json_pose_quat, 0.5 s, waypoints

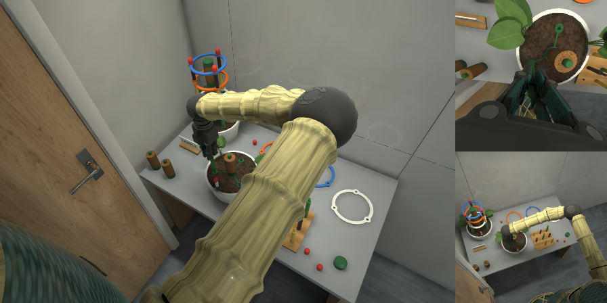R 726 115 234, 0 0 -100, -25 -97 0, 11. Base. Camera 206 -347 1051, 52 38 -77, 49 -87 -10
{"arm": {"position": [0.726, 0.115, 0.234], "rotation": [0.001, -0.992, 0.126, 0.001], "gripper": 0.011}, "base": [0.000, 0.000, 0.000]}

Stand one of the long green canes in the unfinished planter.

{"arm": {"position": [0.726, 0.115, 0.216], "gripper": 0.000}}
